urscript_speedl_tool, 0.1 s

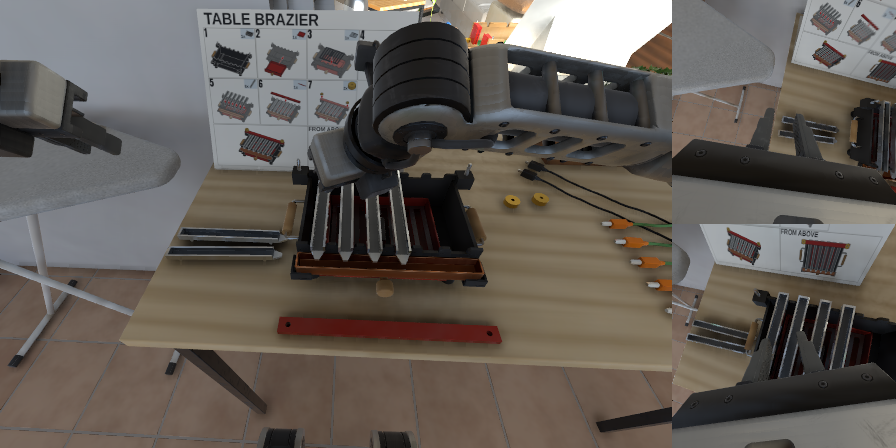R 10 258 307, -22 82 53, 92 0 39, 36. L -292 197 302, 2 82 57, 100 0 -5, 28. Base. Head 1 49. Camera 407, 0 75 66, 100 0 0

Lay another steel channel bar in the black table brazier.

speedl(in_tool([0.054, -0.116, 0.055, 0.43, 0.01, -0.56]), a=5) # right
rq_move(173) # right
speedl(in_tool([0.000, 0.000, 0.000, 0.00, 0.00, 0.00]), a=5) # left
rq_move(191) # left
set_base([0.000, 0.000, 0.00])
set_head([0.00, 0.00])
